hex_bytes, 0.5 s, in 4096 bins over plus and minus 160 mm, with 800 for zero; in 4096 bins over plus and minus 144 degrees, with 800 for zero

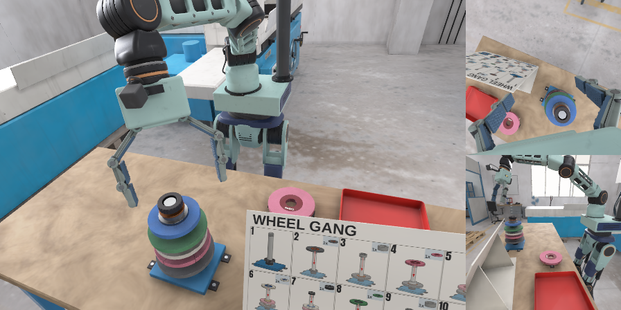R -119 315 338, 12 93 -35, -95 0 -31, 138. Base. Camera 662, -6 59 81, 100 9 0

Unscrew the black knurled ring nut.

5D68AF7F17C977E9026D6800800800
